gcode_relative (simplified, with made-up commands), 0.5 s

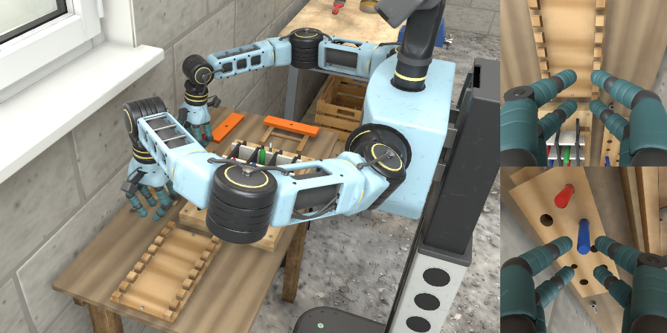R 576 -69 52, 5 11 -99, -93 36 -1, 21, tips 19 -19 131, 19 19 131, -19 19 131, -19 -18 131. L 483 290 139, 0 -1 -100, 100 0 0, 13, tips 19 15 131, 19 -15 131, -19 -15 131, -19 14 131. Base. Camera 38 969 836, 27 -76 -59, -93 -36 4

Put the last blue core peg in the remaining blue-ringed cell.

T1 G91 G1 X0.0 Y0.0 Z0.0 A0.0 B0.0 C0.0 S4.7
T1 M100 (thumb) 0.0 6.1 0.0
T1 M100 (index) 0.0 -7.2 0.0
T1 M100 (middle) 0.0 -7.2 0.0
T1 M100 (ring) 0.0 7.3 0.0
T2 G91 G1 X0.0 Y0.0 Z0.0 A0.0 B0.0 C0.0 S12.8
